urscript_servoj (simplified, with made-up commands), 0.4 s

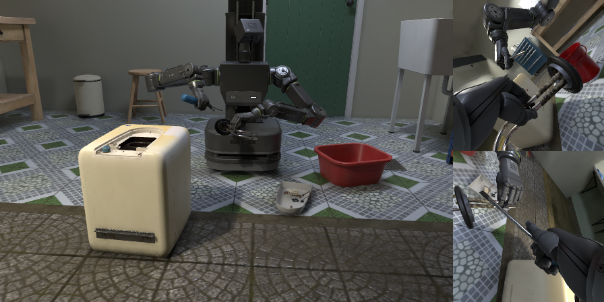R joints 82 59 -68 118 79 -78 2, 488 -202 418, 8 -26 -96, 63 76 -16, 0, tips 53 82 66, 19 38 46, 5 26 54, -9 24 52, -24 36 63. L joints 45 36 -56 114 73 -39 -20, 459 -44 335, 20 -49 -85, -18 83 -52, 2, tips 12 -29 104, 17 -44 104, 3 -43 104, -11 -40 102, -23 -46 92. Torso joints 83. Base. Camera 2111 3 779, -95 -5 -31, -5 100 0
right: servoj([1.4276, 1.0351, -1.1806, 2.0605, 1.3745, -1.3695, 0.0339])
right: rq_move(255)
right: set_thumb([0.053, 0.082, 0.066])
right: set_index([0.019, 0.038, 0.046])
right: set_middle([0.005, 0.026, 0.054])
right: set_ring([-0.009, 0.024, 0.052])
right: set_little([-0.024, 0.036, 0.063])
left: servoj([0.7863, 0.6204, -0.9819, 1.9977, 1.2784, -0.6802, -0.3516])
left: rq_move(249)
left: set_thumb([0.012, -0.029, 0.104])
left: set_index([0.017, -0.044, 0.104])
left: set_middle([0.003, -0.043, 0.104])
left: set_ring([-0.011, -0.040, 0.102])
left: set_little([-0.023, -0.046, 0.092])
set_torso([0.083])
set_base([0.000, 0.000, 0.0000])

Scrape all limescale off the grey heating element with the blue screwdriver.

right: servoj([1.4407, 1.0325, -1.1719, 2.0568, 1.3873, -1.3844, 0.0319])
right: set_thumb([0.054, 0.081, 0.067])
right: set_index([0.019, 0.041, 0.046])
right: set_middle([0.004, 0.028, 0.049])
right: set_ring([-0.010, 0.025, 0.049])
right: set_little([-0.024, 0.036, 0.060])
left: servoj([0.7971, 0.6198, -0.9732, 2.0064, 1.2804, -0.6947, -0.3326])
left: rq_move(255)
left: set_thumb([0.013, -0.071, 0.077])
left: set_index([0.016, -0.028, 0.097])
left: set_middle([0.004, -0.025, 0.092])
left: set_ring([-0.010, -0.038, 0.101])
left: set_little([-0.022, -0.042, 0.091])
set_torso([0.049])
set_base([0.000, 0.000, 0.0002])
